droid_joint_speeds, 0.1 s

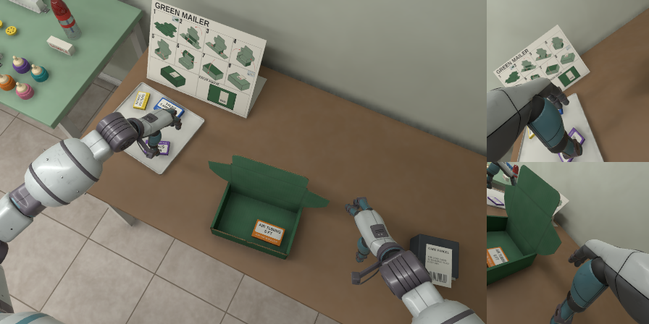R joints 55 75 -70 120 47 -35 32, 575 -295 177, 12 7 -99, 88 45 14, 119, tips 22 -14 152, 30 129 154, 6 130 155. L joints 28 51 -27 104 41 -59 22, 666 351 116, 3 -2 -100, -99 15 -3, 91, tips 22 -2 153, 30 -113 155, 6 -114 155. Torso joints 561. Base. Camera 221 -93 1260, 37 14 -92, 37 -93 0

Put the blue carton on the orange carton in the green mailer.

[0.00, 0.00, 0.00, 0.00, 0.00, 0.00, 0.00, 0.00, 0.000, 0.000, 0.000, 0.000, 0.000, 0.000, 0.000, 0.000, 0.000, 0.43, -0.15, -0.11, -0.85, 0.45, 0.23, -0.73, 0.23, 0.000, 0.000, 0.000, 0.000, 0.000, 0.000, 0.000, 0.000, 0.000, 0.000, 0.000, 0.000, 0.00]
